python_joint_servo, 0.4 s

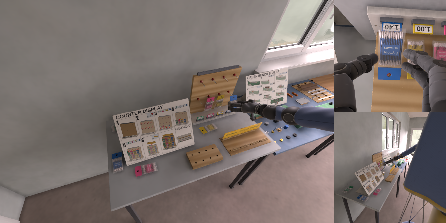R joints 83 74 -119 101 6 -13 -2, 861 -536 910, 84 22 -50, -24 97 1, 51, tips 0 -37 176, 15 36 178, -15 36 178. Torso joints 777. Base. Camera 136 -17 1595, 71 -5 -70, -8 -100 -1
arm.servo_j([1.448, 1.299, -2.080, 1.758, 0.105, -0.221, -0.033])
arm.gripper.move(0.051)
arm.move_thumb(0.000, -0.037, 0.176)
arm.move_index(0.015, 0.036, 0.178)
arm.move_middle(-0.015, 0.036, 0.178)
torso.move(0.777)
base.move(0.000, 0.000, 0.000)

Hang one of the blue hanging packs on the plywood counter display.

arm.servo_j([1.393, 1.250, -2.120, 1.699, 0.342, -0.200, -0.072])
arm.gripper.move(0.036)
arm.move_thumb(0.000, -0.030, 0.175)
arm.move_index(0.015, 0.030, 0.177)
arm.move_middle(-0.015, 0.030, 0.177)
